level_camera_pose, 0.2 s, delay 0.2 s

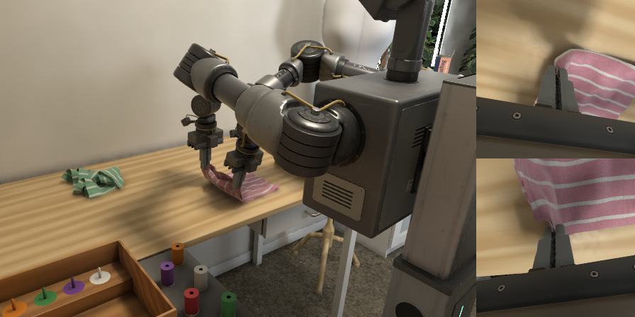R 16 546 1098, -18 97 18, 75 2 67, 3. L -89 533 1206, -1 100 1, 75 0 66, 4. Base. Camera 1392, 1 39 92, 100 -4 0
R504636525482597518575502567003 L478633551499600501575500566004 B500500500

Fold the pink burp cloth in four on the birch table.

R505635525480596517575503567000 L479632553498600501575501566005
